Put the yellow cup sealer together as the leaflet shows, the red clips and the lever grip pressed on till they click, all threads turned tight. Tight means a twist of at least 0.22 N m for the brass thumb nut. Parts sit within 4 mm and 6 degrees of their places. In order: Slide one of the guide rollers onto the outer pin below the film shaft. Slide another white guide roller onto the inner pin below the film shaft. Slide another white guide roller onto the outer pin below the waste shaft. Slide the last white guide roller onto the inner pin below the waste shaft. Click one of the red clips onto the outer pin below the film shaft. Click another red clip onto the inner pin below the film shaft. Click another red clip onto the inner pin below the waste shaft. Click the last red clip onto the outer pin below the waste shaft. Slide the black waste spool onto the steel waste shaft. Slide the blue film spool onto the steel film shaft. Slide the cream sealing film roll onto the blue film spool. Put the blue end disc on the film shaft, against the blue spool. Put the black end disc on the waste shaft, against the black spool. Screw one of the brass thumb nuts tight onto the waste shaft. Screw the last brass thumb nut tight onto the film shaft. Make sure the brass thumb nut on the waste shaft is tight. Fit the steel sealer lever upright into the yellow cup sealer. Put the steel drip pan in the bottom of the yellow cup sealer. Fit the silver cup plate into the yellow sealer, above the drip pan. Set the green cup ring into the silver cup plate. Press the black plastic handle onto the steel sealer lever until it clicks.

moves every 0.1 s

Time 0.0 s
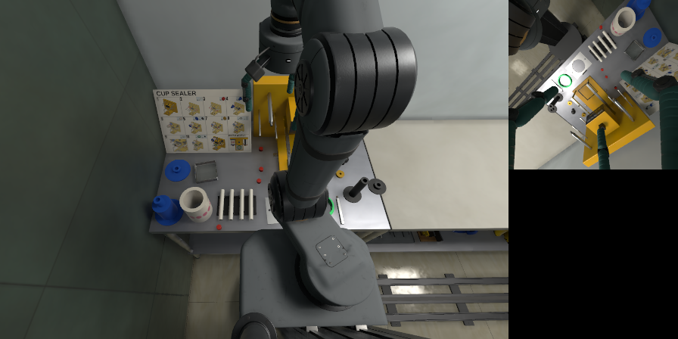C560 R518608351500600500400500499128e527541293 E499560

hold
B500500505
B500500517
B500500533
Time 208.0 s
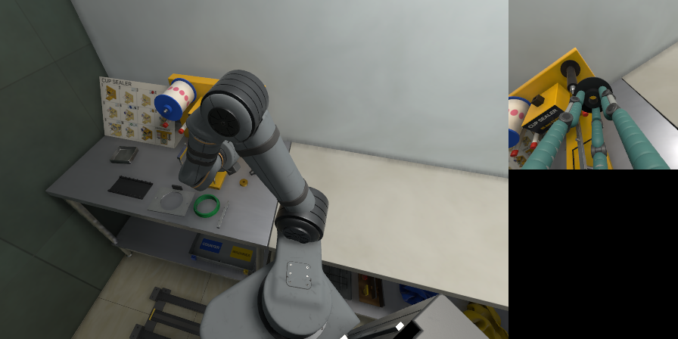C549 R492632403531531590595482473033e494557328 E469548

R482498510515495491500
R482502510516495491500
R484506510515496492500
R490507514510497494500
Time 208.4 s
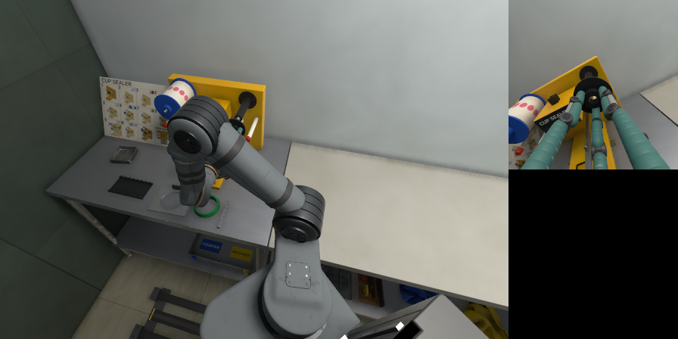C549 R484633408528506596594476475033e477571333 E469548

R498506518506498497500
R503503516
R503500511
R501499505
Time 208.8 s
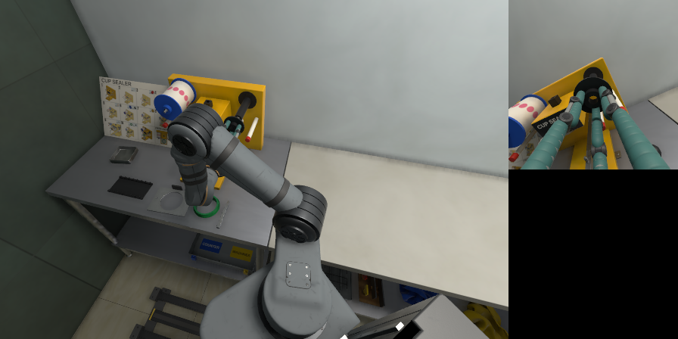C549 R484634414526500597593475475033e475577339 E469548

R501500501500500499500
hold
hold
R502501504500499500500
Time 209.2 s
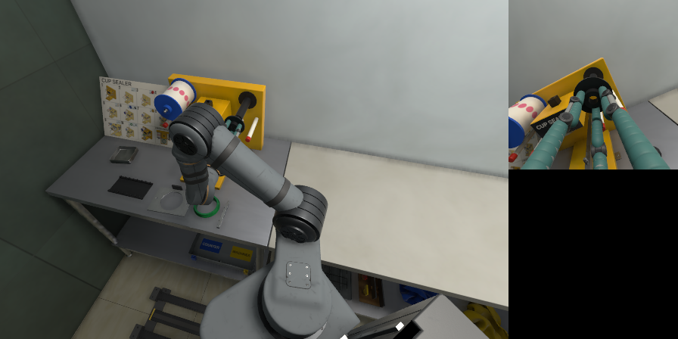C549 R484634415526500597593474475033e475577339 E469548

R504502509500497500500
R505502512
R504501512
R502500510
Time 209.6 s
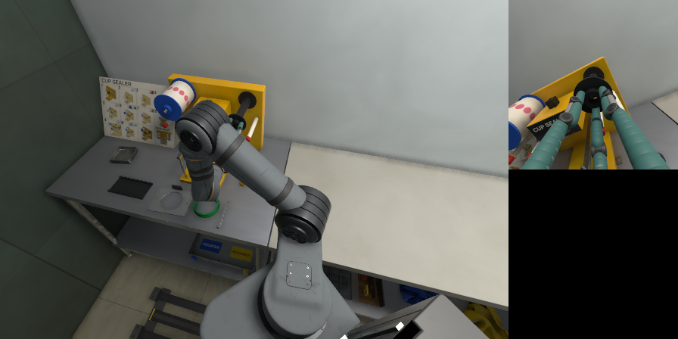C549 R485635419523500597594474477033e478578343 E469548

R501500507
R501500504
hold
hold
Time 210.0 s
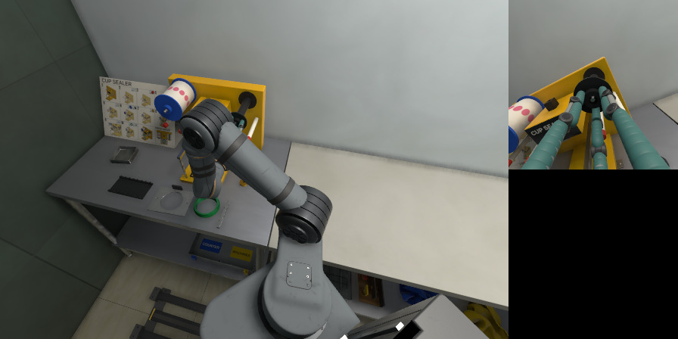C549 R486635421523499597594474477033e479578344 E469548

hold
R501500503
R502500507
R502500509
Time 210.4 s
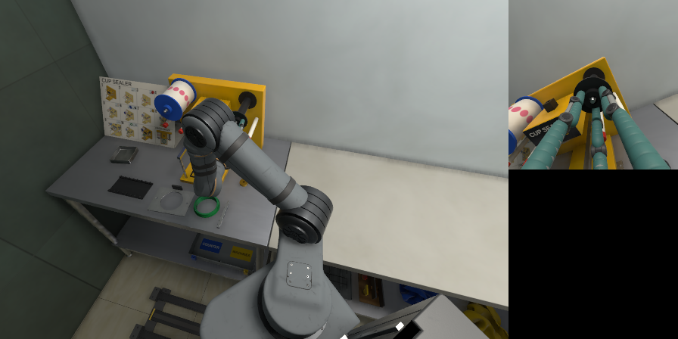C549 R487635423523499597594474477033e480578345 E469548

R502500508
hold
R501500502
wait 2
R501501502500500500514
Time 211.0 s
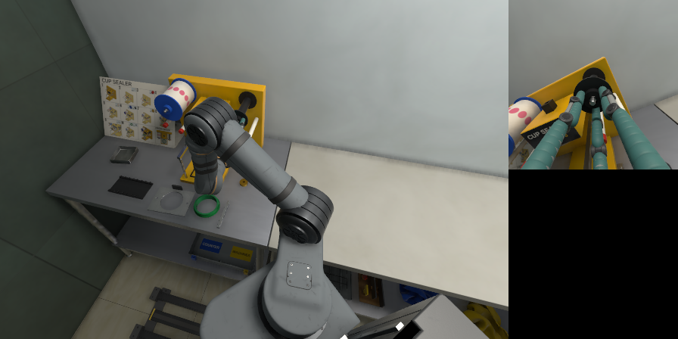C549 R487635425523500597594474477033e481578346 E469548

hold
hold
hold
hold
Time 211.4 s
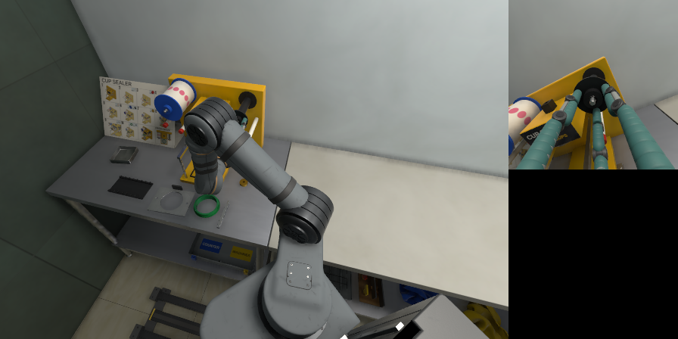C549 R487635425523500597594474477047e481578346 E469548

hold
R499500493
R495500480
R491496467498500501507
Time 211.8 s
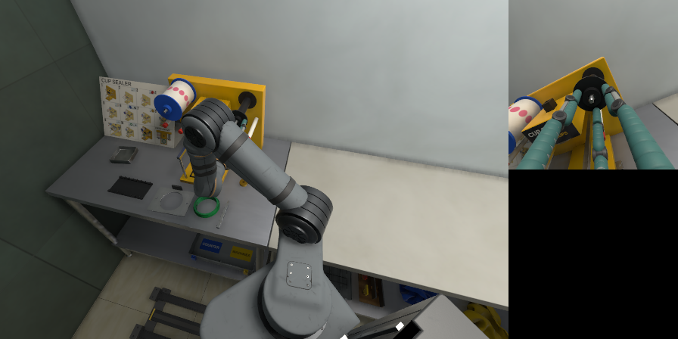C549 R486635421523500597594474477047e479578343 E469548

R490490460493501503500
R493488463489502505500
R497490471485503506500
R499495477483504506500
